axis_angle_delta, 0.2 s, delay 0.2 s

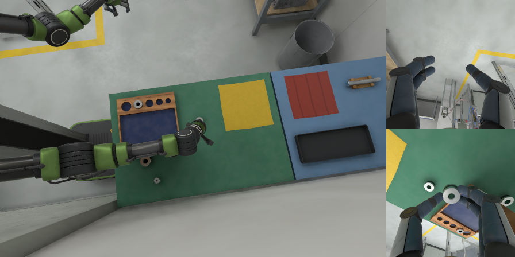R 782 -110 157, -2 5 -100, -68 -74 -2, 24, tips 0 -21 144, 12 21 146, -12 20 146. L 462 638 97, 6 29 -95, -100 -3 -8, 60, tips 0 39 146, 12 -38 147, -12 -38 147. Base. Camera 751 -274 1111, 3 20 -98, 99 -12 0

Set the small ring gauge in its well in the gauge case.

right position: -6.2 12.8 -3.4; rotation: -0.21 -0.24 0.95 12.9; gripper: 1.0; thumb: 0.0 1.6 -0.6; index: 0.0 -1.4 -0.5; middle: 0.0 -1.4 -0.5
left position: 0.0 0.0 0.0; rotation: 0.08 -0.99 -0.07 0.1; gripper: 6.0; thumb: 0.0 0.0 -0.1; index: 0.0 -0.1 -0.1; middle: 0.0 -0.1 -0.1
base: 0.0 0.0 0.0
